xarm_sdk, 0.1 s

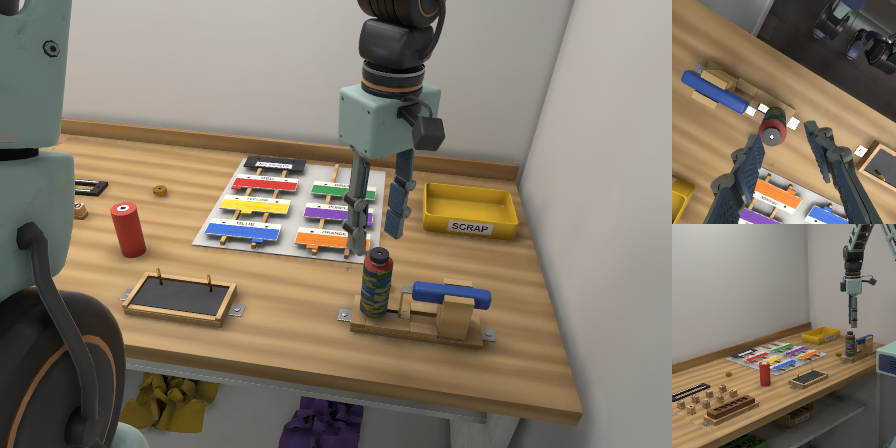R 434 -162 183, 0 0 -100, -71 70 0, 50. Base. Camera -67 -170 541, 81 10 -58, 15 -99 4
arm.set_servo_cartesian([433.7, -161.5, 182.7, 179.9, 0.0, -134.8])
arm.set_gripper_position(308)
base.move(0.0, 0.0, 0.0)

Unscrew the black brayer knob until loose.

arm.set_servo_cartesian([439.7, -164.5, 178.7, 179.9, 0.0, -160.3])
arm.set_gripper_position(312)
base.move(0.0, 0.1, 0.0)
